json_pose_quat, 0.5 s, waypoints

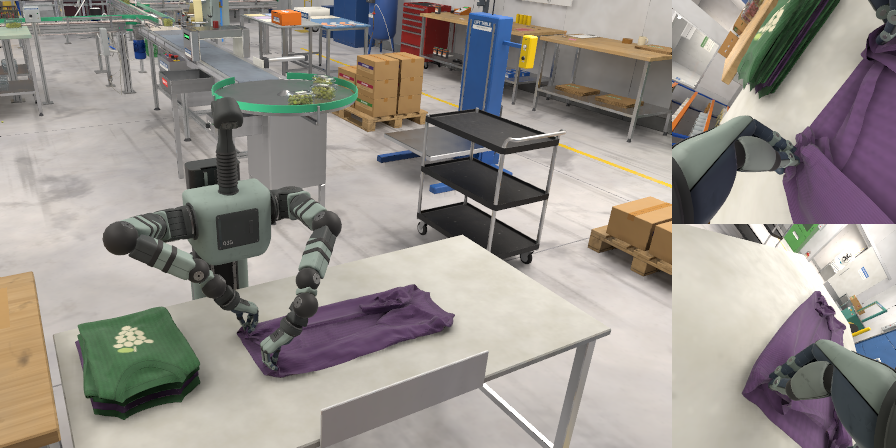R 356 -66 833, 1 0 -100, 5 100 0, 0, tips 13 35 105, 18 41 105, 5 42 107, -10 38 103. L 550 -66 832, 0 1 -100, 7 100 1, 0, tips 13 -35 106, 19 -44 106, 3 -40 106, -10 -38 102. Base. Camera 1827 -592 1925, -79 44 -43, 48 88 2
{"right": {"position": [0.356, -0.066, 0.833], "rotation": [0.003, 0.026, 1.000, -0.001], "gripper": 0.000, "thumb": [0.013, 0.035, 0.105], "index": [0.018, 0.041, 0.105], "middle": [0.005, 0.042, 0.107], "ring": [-0.010, 0.038, 0.103]}, "left": {"position": [0.550, -0.066, 0.832], "rotation": [0.002, 0.035, 0.999, 0.003], "gripper": 0.000, "thumb": [0.013, -0.035, 0.106], "index": [0.019, -0.044, 0.106], "middle": [0.003, -0.040, 0.106], "ring": [-0.010, -0.038, 0.102]}, "base": [0.000, 0.000, 0.000]}

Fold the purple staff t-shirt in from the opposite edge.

{"right": {"position": [0.356, -0.066, 0.831], "rotation": [0.004, 0.026, 1.000, -0.002], "thumb": [0.017, 0.066, 0.088], "index": [0.015, 0.022, 0.094], "middle": [0.004, 0.030, 0.100], "ring": [-0.010, 0.039, 0.103]}, "left": {"position": [0.549, -0.067, 0.830], "rotation": [0.002, 0.035, 0.999, 0.002], "thumb": [0.017, -0.070, 0.087], "index": [0.015, -0.023, 0.095], "middle": [0.004, -0.029, 0.099]}}
